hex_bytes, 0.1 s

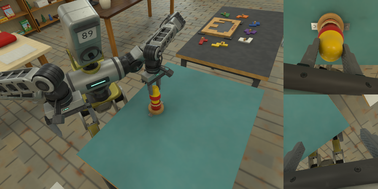R -274 474 368, 0 100 0, -88 0 -47, 110. L 4 590 644, 0 100 0, -74 0 -67, 42. Base. Camera 730, -7 69 72, 99 10 0

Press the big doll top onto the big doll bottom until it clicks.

800800800800800800000800800875800800800B56800800800
